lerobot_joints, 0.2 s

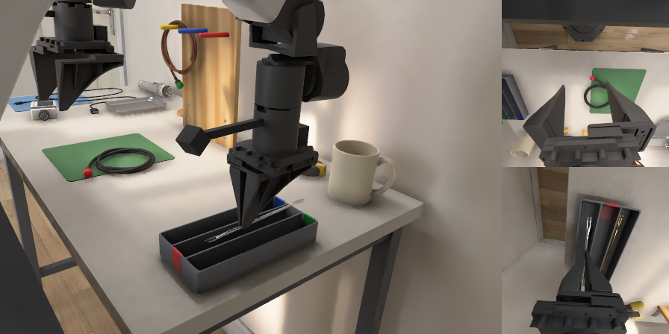R joints -1 28 94 58 90 -5, 399 -312 69, -1 -1 -100, -7 100 -1, 2. L joints 45 22 82 77 88 52, 272 32 163, -4 -1 -100, -12 99 -1, 75. Camera 110 -664 339, 59 70 -40, 78 -62 5
{"right_j1.pos": -1.1, "right_j2.pos": 28.5, "right_j3.pos": 93.6, "right_j4.pos": 58.4, "right_j5.pos": 90.4, "right_j6.pos": -4.9, "right_grip.pos": 3, "left_j1.pos": 44.8, "left_j2.pos": 22.1, "left_j3.pos": 81.6, "left_j4.pos": 77.5, "left_j5.pos": 88.0, "left_j6.pos": 51.8, "left_grip.pos": 100}

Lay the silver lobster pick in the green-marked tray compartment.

{"right_j1.pos": -2.1, "right_j2.pos": 28.3, "right_j3.pos": 94.8, "right_j4.pos": 57.2, "right_j5.pos": 90.2, "right_j6.pos": -2.5, "right_grip.pos": 0, "left_j1.pos": 44.8, "left_j2.pos": 22.1, "left_j3.pos": 81.6, "left_j4.pos": 77.5, "left_j5.pos": 88.0, "left_j6.pos": 51.8, "left_grip.pos": 100}
